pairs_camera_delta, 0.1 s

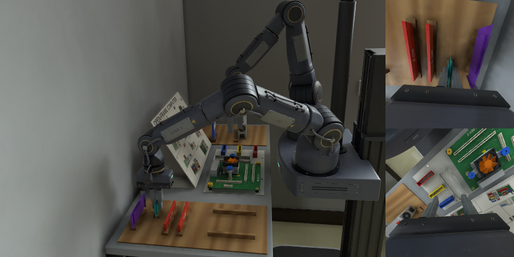R 179 -2 1511, 5 94 35, -68 29 -68, 56. L -115 250 1185, 5 94 35, -98 -1 19, 9. Base. Camera 679, -5 -94 -35

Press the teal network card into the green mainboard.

R: position x=+9 y=-20 z=+36 rotation rx=-0.5 ry=-15.9 rz=-6.1 | L: position x=+0 y=+0 z=+0 grip=-9
